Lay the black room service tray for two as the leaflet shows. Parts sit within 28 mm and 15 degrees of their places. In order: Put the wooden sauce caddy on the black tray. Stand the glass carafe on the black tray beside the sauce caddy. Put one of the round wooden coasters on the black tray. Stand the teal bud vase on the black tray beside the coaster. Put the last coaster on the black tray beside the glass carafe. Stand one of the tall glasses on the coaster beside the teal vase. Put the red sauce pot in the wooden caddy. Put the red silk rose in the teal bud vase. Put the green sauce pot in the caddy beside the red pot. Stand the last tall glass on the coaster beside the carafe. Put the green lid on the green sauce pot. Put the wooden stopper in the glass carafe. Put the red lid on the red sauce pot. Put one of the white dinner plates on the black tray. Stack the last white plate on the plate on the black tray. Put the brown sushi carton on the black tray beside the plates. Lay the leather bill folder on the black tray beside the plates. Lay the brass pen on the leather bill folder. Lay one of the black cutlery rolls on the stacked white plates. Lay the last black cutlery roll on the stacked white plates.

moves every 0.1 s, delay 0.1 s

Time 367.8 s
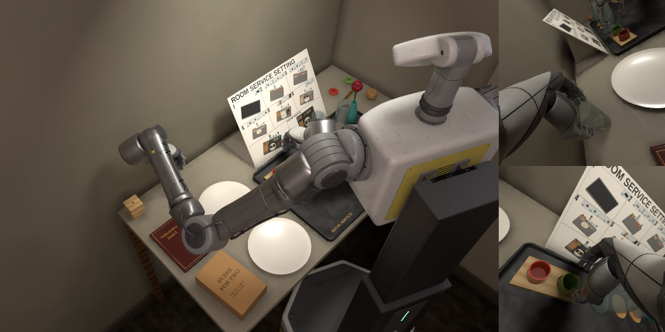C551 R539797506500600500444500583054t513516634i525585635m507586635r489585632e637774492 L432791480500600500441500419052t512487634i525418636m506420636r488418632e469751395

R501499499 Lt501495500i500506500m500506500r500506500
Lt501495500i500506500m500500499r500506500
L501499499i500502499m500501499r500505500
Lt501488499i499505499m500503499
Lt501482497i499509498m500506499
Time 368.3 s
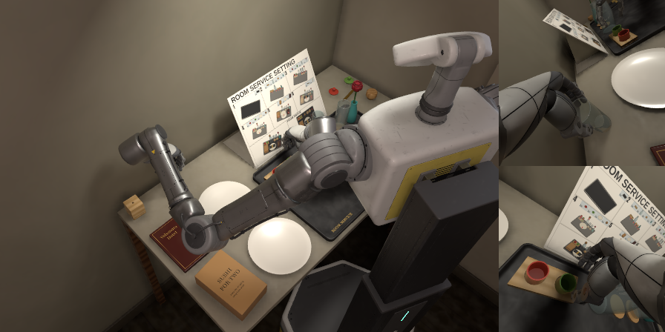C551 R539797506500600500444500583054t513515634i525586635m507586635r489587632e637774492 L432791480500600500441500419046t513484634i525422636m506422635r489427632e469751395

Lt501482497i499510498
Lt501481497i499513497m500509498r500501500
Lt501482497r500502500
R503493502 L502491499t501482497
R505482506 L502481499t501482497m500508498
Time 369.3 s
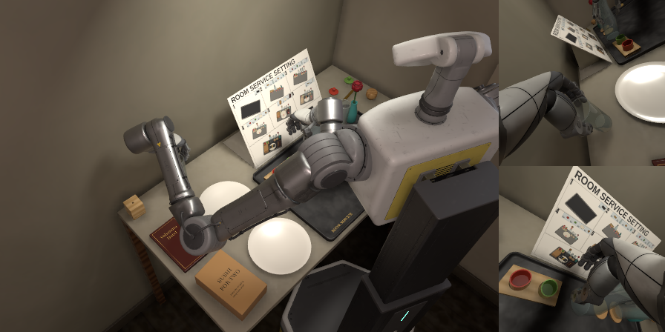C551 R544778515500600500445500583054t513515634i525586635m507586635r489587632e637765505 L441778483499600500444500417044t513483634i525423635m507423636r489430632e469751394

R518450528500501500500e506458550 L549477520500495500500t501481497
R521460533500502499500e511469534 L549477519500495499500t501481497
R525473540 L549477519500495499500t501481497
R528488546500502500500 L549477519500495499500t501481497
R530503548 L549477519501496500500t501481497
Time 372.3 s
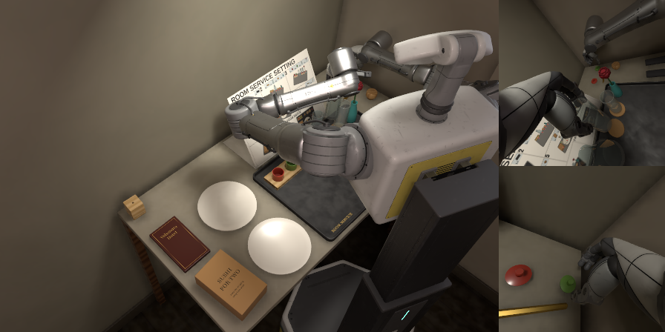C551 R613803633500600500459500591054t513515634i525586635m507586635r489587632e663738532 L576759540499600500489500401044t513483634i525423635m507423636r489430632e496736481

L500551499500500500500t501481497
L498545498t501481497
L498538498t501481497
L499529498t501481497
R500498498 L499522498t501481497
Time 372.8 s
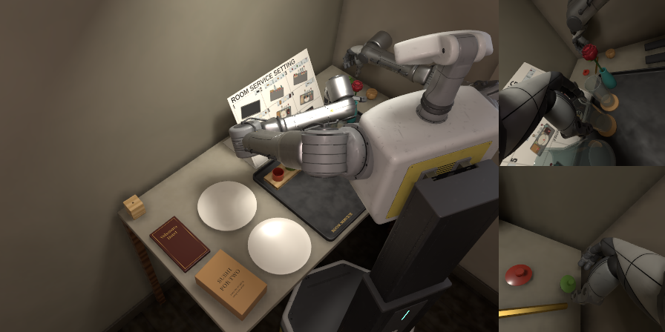C551 R612803633500600500459500591054t513515634i525586635m507586635r489587632e663738532 L577783541499600500489499401044t513483634i525423635m507423636r489430632e497747473

L499513499t501481497
Lt501481497
Lt501481497
Lt501481497
Lt501481497
Lt501481497
Lt501481497i498511498
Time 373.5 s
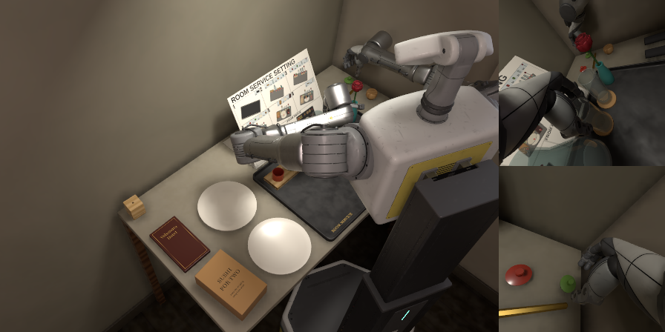C551 R613803633500600500459500591054t513515634i525586635m507586635r489587632e663738532 L577787541499600500489500401043t513483634i525423635m507423636r489430632e498749471

R498498498 Lt501481497
Lt501481497
Lt501481497
Lt501481497
Lt501481497
Lt501481497
L497499500t501481497
L495499502t501481497
Lt501481497
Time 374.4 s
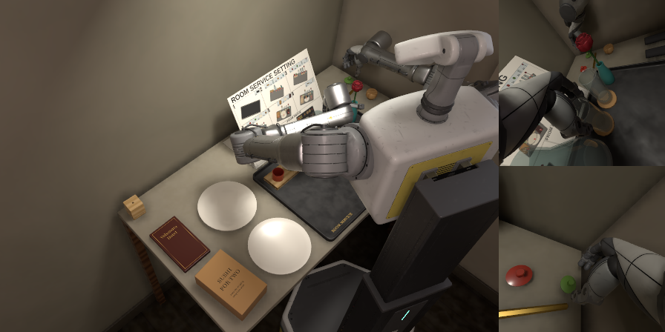C551 R612803633500600500459500591054t513515634i525586635m507586635r489587632e662738532 L576787541499600500489500401044t513483634i525423636m507423636r489430632e497749471

Lt501481497
Lt501481497
Lt501481497
R499499498t501503500i500498500m500498500r500498500 Lt501487498i500508498m500505498
R499501498t501506500i500495500m500495500r500495500 L499501499t500496500i500502500m500502500
R499503498m500495500r500495500 L499502499t500501500i500499500m500499500
R500503498t501504500i500495500m500495500r500495500 Lr500499500
R500503498t501504500i500495500m500495500r500495500 L500498499i499499500m500499500r500498500
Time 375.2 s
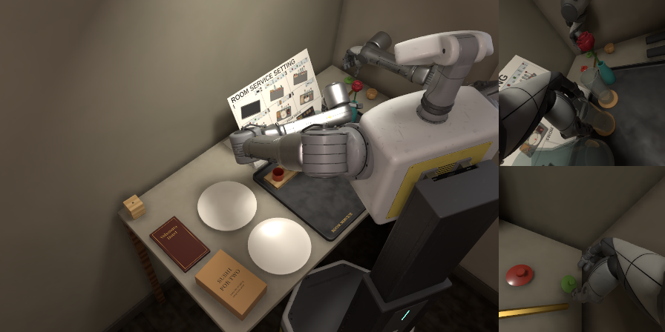C551 R612805632500600500459500591045t514520634i525581635m506582635r489582632e662738532 L576788541499600500489499401046t513485634i525422636m507422636r489430632e497749471

R500502498i500495500m500495500r500494500 L500485499t500501500i500499500m500498500
R499502498t500503500i500495500m500495500r500494500 L500470499t500503500i500496500m500496500r500496500
R500502498t500503500i500495500m500495500r500494500 L500455499t499506500i500491500m500491500r500491500
R500503498t501503500i500495500m500495500r500494500 L499450498t499507499i500490499m500490499r500486500e497477518
R500509498t501503500i500495500m500495500r500494500 L493458496500499500500t500503500i500493500r500485500
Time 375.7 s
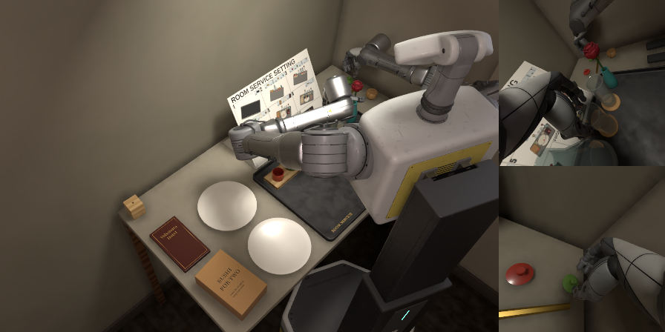C551 R612807633500600500459500591032t514525634i525573635m506574635r489573632e661739531 L576774542500600500489500401057t512489634i525415636m507415636r488422632e496743476

R499514498t501504500i500495500m500495500r500494500 L489472494500498500500t500499500
R499515497i500495500m500495500r500494500 L491486495t501497500
R499510498t501504500i500495500m500495500r500494500
R500505498t501504500i500495500m500495500r500494500 Lt500498500
Rt501504500i500495500m500495500r500494500
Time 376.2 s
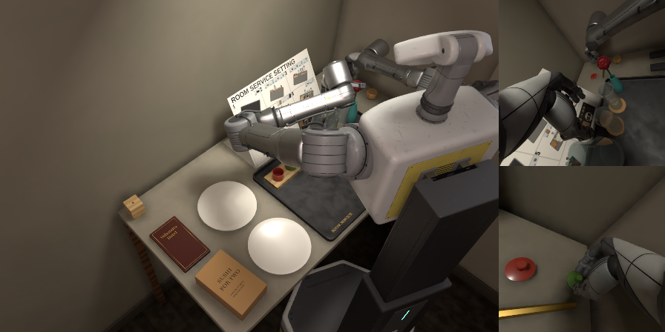C551 R612813633500600500459500591019t515530634i525566635m506566635r489564632e656740531 L572764540500600500491500400062t512489634i525410636m507410635r488410632e494739477

Rt501504500i500495500m500495500r500494500
Rt501504500i500495500m500495500r500494500
Rt500499500i500495500m500494500
Ri500495500m500494500
Rt500502500i500498500m500499500
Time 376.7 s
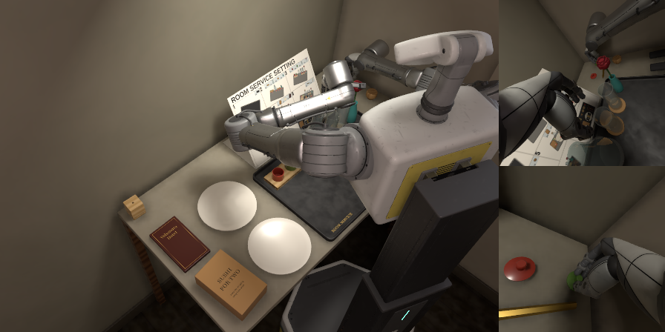C551 R612813633500600500459500591010t516532634i525558636m506559636r489556632e656740531 L573764540500600500491500400061t512488634i525410636m507410635r488410632e494739477

Rt501507499i499498499m500501499r500498500
Rt501512498i499497498m500500499
Rt501513496i498494497m500498498
Rt501511497m500498499
Rt501511497i498492497m500496499r500499500
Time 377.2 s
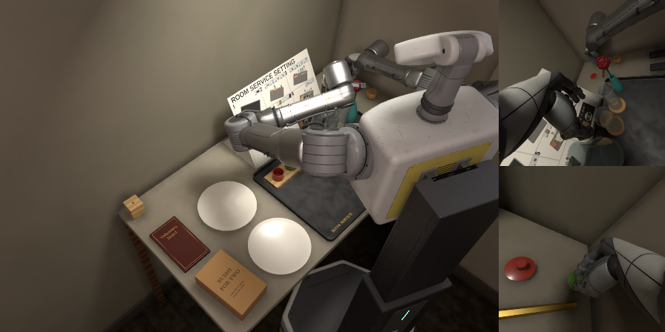C551 R612813632500600500459500591007t516535634i525558635m506558635r489554632e656740531 L573764540500600500491500400061t512488634i525410636m507410635r488410632e494739477

Rt500511497
Rt500511497
Rt500512497i499492497 L499499498
Rt500512497
Rt500512497
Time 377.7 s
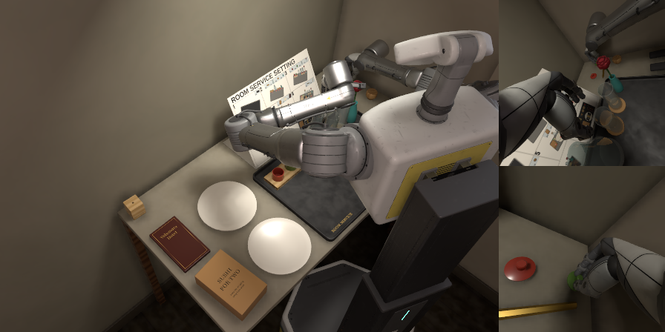C551 R612813633500600500459500591006t516535634i525557635m507557635r489553632e656740531 L572764540500600500491500400061t512488634i525410636m507410635r488410632e494739477

Rt500512497
Rt500512497
Rt500512497i499493498
R500492497t500512497 L496494497500499500500
R500482497t500512496 L490485495500498500500
R491473492500498500500t500511497 L477481489500495500500
R477469482500494500500t500511497 L461484481500492500500
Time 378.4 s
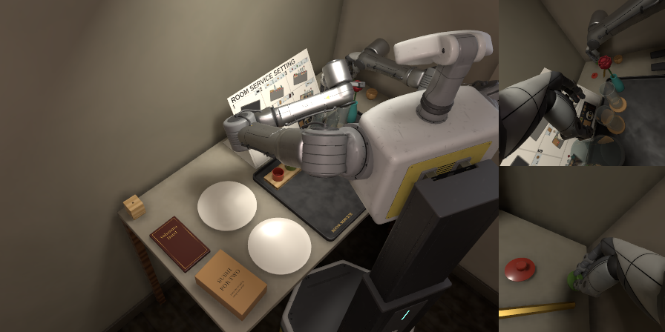C551 R612809632500600500459500591005t516536634i526557636m507558635r489553632e661740531 L570761539500600500493500400061t512488634i525410636m507410635r488410632e491738476

R467466474500491500500t500511497m499496498 L450493476500490500500e465497471
R465464471500491500500t500511497 L446500474500490500500
R465462471500491500500t500511497 L447506475500490501500
R467462471500490500500t499511497m500496498e504491505 L448509475499490501500
R468461471499490500500t499511497 L448509476499490501500
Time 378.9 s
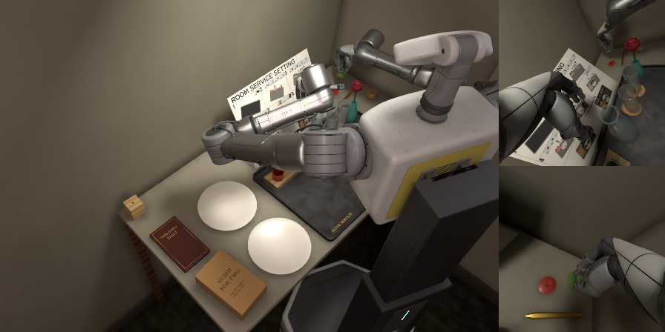C551 R595792620501600501446500584005t516536634i526557636m506558635r489553632e667739530 L544760528500600500510500401061t512488634i525410636m507410635r488410632e473738456

R469462471499490501500t499511497 L449510476500490500500
R470461470499490501500t499511497 L449510475500490500500
R471461469499490500500t499511497 L448510475500489501500e475489451
R471461468499490500500t499511497 L449509476500489501500
R472461468499490500500t499511497 L449510476500490501500
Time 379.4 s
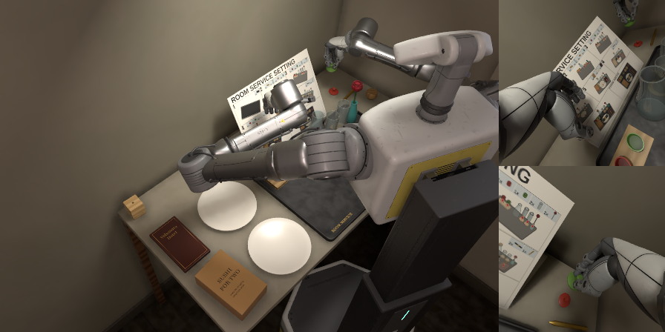C551 R580772605500600501432500573005t516536634i526557636m506558635r489553632e667734533 L517765515500600500529500404061t512488634i525410636m507410635r488410632e459734430

R472466465499489500500t499511497 L450511476500490500500
R470472461499488500500t499511497 L450512476500490500500
R469485457499488500500t499511497 L452518477500490501500e490483455
R469496454500487500500t499511497 L454525478500491501500
R471505453500487500500t499511497 L457530480500491501500
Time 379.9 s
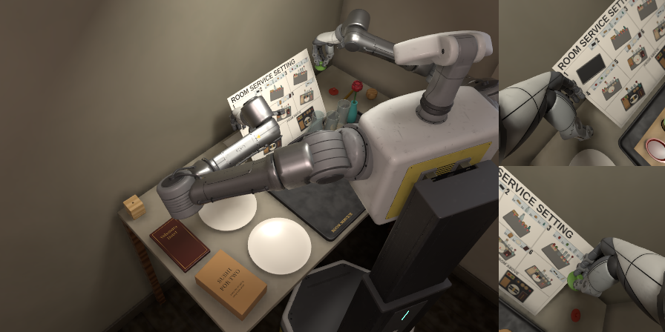C551 R564759585500600501419500558005t516536634i526557636m506558635r489553632e662732535 L491773503500600500545500411061t512488634i525410636m507410635r488410632e453726404

R473509452499487500500t499511497 L460534481500491501500
R476510452499487501500t499511497 L462536481500492501500
R478511450499486501500t498511497e490509495 L462536481500492500500
R480511449499487500500t498511497 L464534482501493500500
R481510448499487500500t498511497 L468532484501494501500
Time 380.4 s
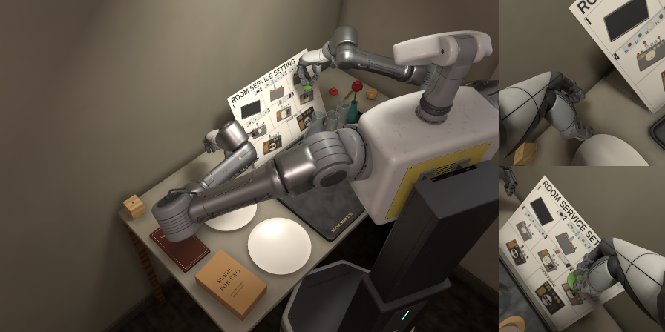C551 R551764560500600501407500537005t516536634i526557636m506558635r489553632e657738532 L469791494500600499558499418061t512488634i525410636m507410635r488410632e454725389

R483511448500487500500t498511497 L475528487500494501500
R484511447500487500500t498511497 L480524490500495501500e504507495
R486513448499488500500t498511497 L488516494
R488515449499488501500t498511497 L495507497
R491523452499489501500t498511497
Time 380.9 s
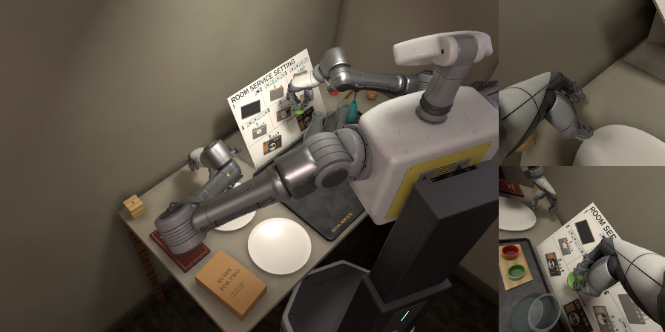C551 R541771533501600501401500516005t516536634i526557636m506558635r489553632e651745528 L458804489500600500563500423061t512488634i525410636m507410635r488410632e456728385

R493531456500490500500t498511496i498494497 L502498499
R495536461500491500500t498511496
R496536466500492500500t498511497
R498532470499493500500t498510497
R499527475499495500500t498510497
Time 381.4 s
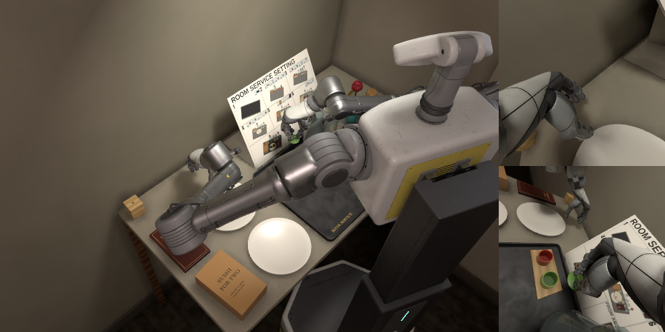C551 R537788512501600501400501499005t516536634i525557635m506557635r489553632e648755519 L458804489499600500563500423061t512488634i525410636m507410635r488410632e456728385

R499521481500496501500t497510497
R499516485500497501500t497510497
R501510491500498500500t497510497
R501504496t497511497
Rt497511497
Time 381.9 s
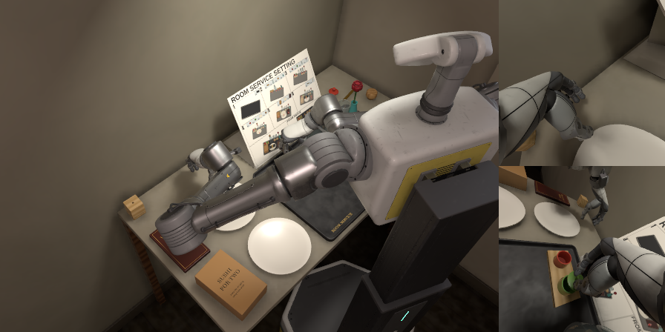C551 R537797504500600500400500493005t516536634i525557635m506557635r489553632e648758515 L458804489499600500563500423061t512488634i525410636m507410635r488410632e456728385

Rt497510497
Rt497510497
Rt497510497
Rt497511497
Rt497511497m500496497
Rt496510497i499494498
Rt496510497
Rt496510497
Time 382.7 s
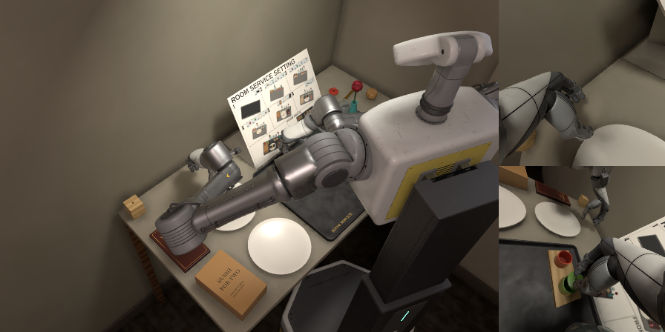C551 R536797504500600500400500493005t516536634i525557635m506558634r489553632e648758515 L458804489499600500563500423061t512488634i525410636m507410635r488410632e456728385

Rt496510497
R502499499t496511497
R503499500t496511497 L502499500
Rt496511496
Rt496510497 L502498500
Rt496510497i498494498
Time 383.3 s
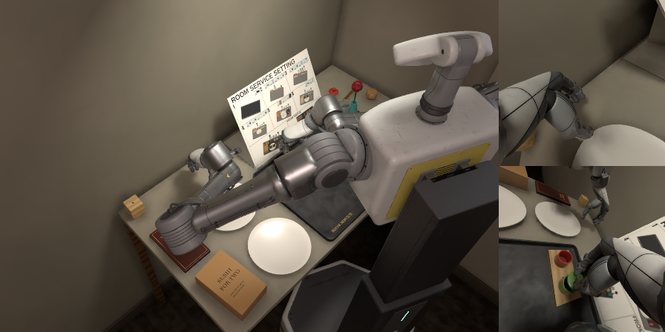C551 R537797504500600500400500493005t516536634i526557635m506558634r489553632e648758515 L458804489499600500563500423061t512488634i525410636m507410635r488410632e456728386

Rt496510497
R502500500t496510497
R502504500t496510497
R502509499t496510497
R501511498t496510497
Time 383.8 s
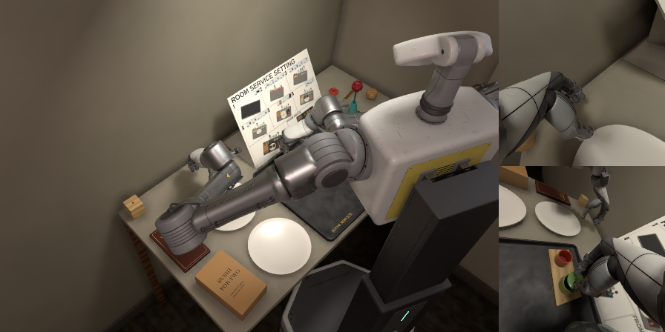C551 R537799505500600500400500493005t516536634i525557636m506558634r489553632e649759514 L458804489499600500563500423061t512488634i525410636m507410635r488410632e456728386

R501510499t496510497m500496499
R501506500t496511497
Rt496510497
Rt496510497
Rt496510497
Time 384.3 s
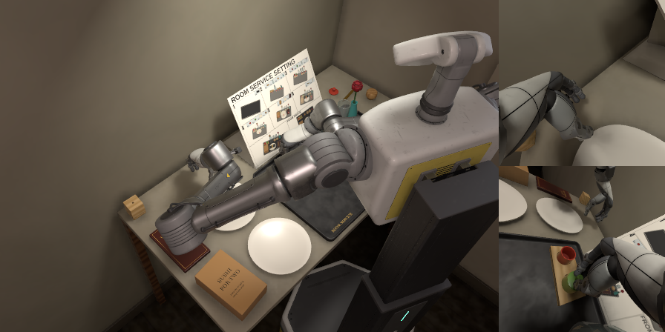C551 R537802504500600500400500493005t516536634i525557636m506558635r489553632e649760513 L458804489499600500563500423061t512488634i525410636m507410635r488410632e456728386

Rt497508497i499495498m500497498
Rt499503499i500498499m500499499
R501500499t500499500i500501500m500501500
R501501499r500501500
Rt500499500i500501500m500501500r500502500
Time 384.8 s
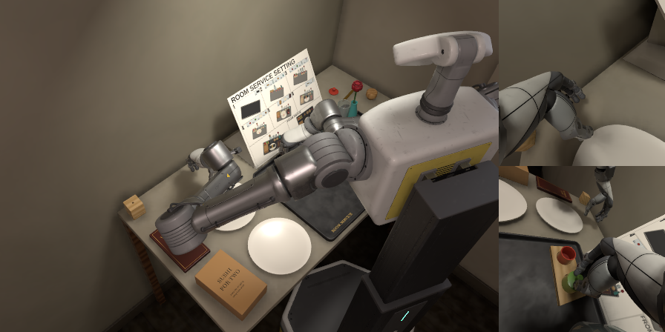C551 R537803504500600500400500493008t516534634i525558636m506559635r489553632e649760513 L458804489499600500563500423061t512488634i525410636m507410635r488410632e456728386

Ri500502500m500501500
Rt500498500i500504500m500503500r500504500
Rt499494500i500510500m500510500r500508500
R502497500t499492500i500517499m500516500r500513500
R502486500t498490500i499516500m500520500r500515500
R502472500t498490500i499512500m500513500r500516500
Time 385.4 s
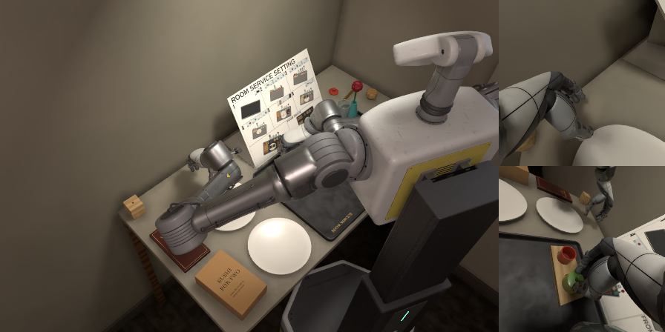C551 R537802504500600500400500493028t515527634i525571635m506572635r489564632e649760514 L458804489499600500563500423061t512488634i525410636m507410635r488410632e456728386

R506459505500502500500t498490499i500509500m500509500r500512500
R512451511500504500500t498489499i500509500m500507500r500514500
R515447514500505500500t498489499i500510500m500508500r500514500
R516446515500505500500t498489500i500511500m500510500r500514500
R517446516500506500500r500509500
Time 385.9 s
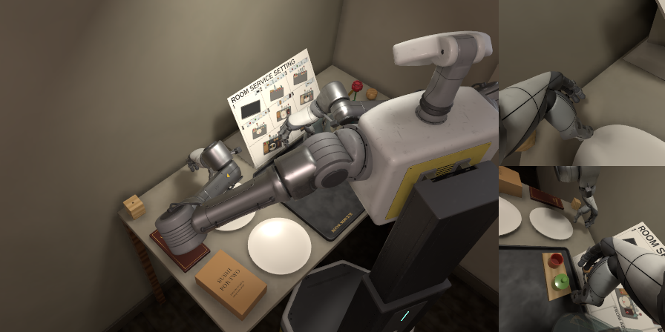C551 R542779509500600500400500499061t512511633i525588635m506588635r489587632e651751523 L458804489499600500563500423061t512488634i525410636m507410635r488410632e456728386

R519449519500507500500t500497500
R525458525500509500500t500501500
R532469533499511499500t500502500
R538483538499513499500
R540493540500514500500
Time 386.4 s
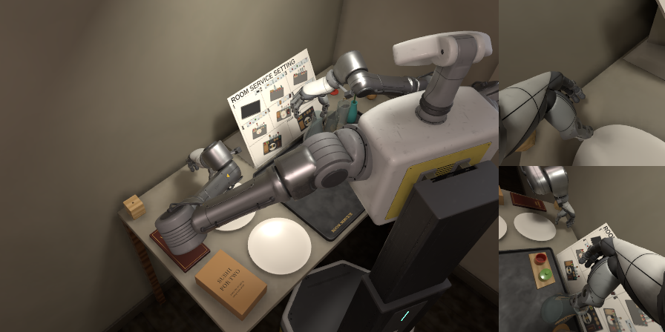C551 R554758523500600500401500514070t512507634i525594635m507594635r489594632e662741529 L458804489499600500563500423061t512488634i525410636m507410635r488410632e456728385

R541498541500515500500
R540499542500515500500
R540500541501515499500
R540500541501515499500
R541500541500515500500
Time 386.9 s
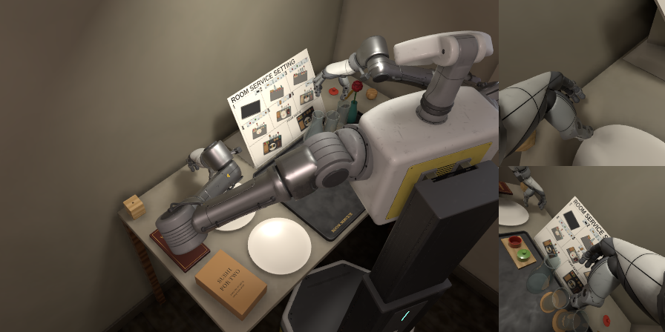C551 R575757544500600500408500540070t512508634i525594635m507594635r489594632e682738527 L458804489499600500563500423061t512488634i525410636m507410635r488410632e456728385

R541500541500514500500
R541500542501514500500
R540500541501515499500
R540502541500515500500
R539505540500515500500
